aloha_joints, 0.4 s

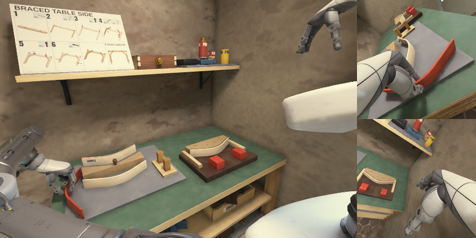R joints 137 79 -73 69 -80 112 -157, 469 -320 560, 0 0 -100, 100 0 0, 104, tips 9 -10 133, 25 112 135, 7 113 135, -11 113 131. L joints 68 85 -67 58 135 -87 -83, 585 620 53, 0 0 -100, -32 95 0, 4, tips 16 -36 134, 17 -65 136, 7 -47 80, -11 -43 72. Torso joints 592. Base. Camera -45 267 525, 93 -18 -32, -20 -98 -3
[1.192, 1.482, -1.168, 1.005, 2.362, -1.517, -1.453, 0.04, 0.016, -0.036, 0.134, 0.017, -0.065, 0.136, 0.007, -0.047, 0.080, -0.011, -0.043, 0.072, 2.392, 1.375, -1.280, 1.203, -1.403, 1.953, -2.736, 1.00, 0.009, -0.010, 0.133, 0.025, 0.112, 0.135, 0.007, 0.113, 0.135, -0.011, 0.113, 0.131, 0.592, 0.000, 0.000, 0.000]

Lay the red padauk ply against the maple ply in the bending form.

[1.188, 1.484, -1.167, 1.010, 2.363, -1.513, -1.453, 0.00, 0.017, -0.039, 0.134, 0.017, -0.060, 0.136, 0.007, -0.047, 0.080, -0.011, -0.043, 0.071, 2.392, 1.375, -1.280, 1.203, -1.403, 1.952, -2.736, 1.00, 0.009, -0.010, 0.133, 0.025, 0.112, 0.135, 0.007, 0.113, 0.135, -0.011, 0.113, 0.131, 0.592, 0.000, 0.000, 0.000]
